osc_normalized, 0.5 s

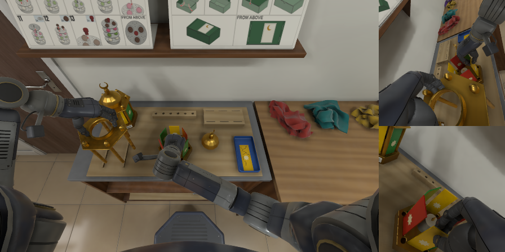R 407 72 151, 10 -3 -99, 99 -4 10, 0, tips 15 38 124, 24 52 125, 6 53 124, -10 43 56, -22 42 51. L 404 300 337, 0 0 -100, -50 87 0, 73, tips 16 -3 124, 24 -91 125, 6 -91 125, -10 -43 56, -22 -42 51. Base. Head 0 57. Camera 103 3 819, 54 0 -84, 0 -100 0

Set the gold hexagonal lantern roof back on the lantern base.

[0.001, -0.001, 0.134, 0.000, 0.000, 0.000, 0.61, -0.005, -0.102, 0.008, 0.007, 0.107, 0.007, 0.001, 0.095, 0.010, 0.002, 0.000, 0.016, -0.002, -0.006, 0.006, 0.000, 0.000, 0.000, 0.000, 0.000, 0.000, -0.21, 0.000, 0.000, 0.000, 0.000, 0.000, 0.000, 0.000, 0.000, 0.000, 0.000, 0.000, 0.000, 0.000, 0.000, 0.000, 0.000, 0.000, 0.000, 0.000, 0.000]
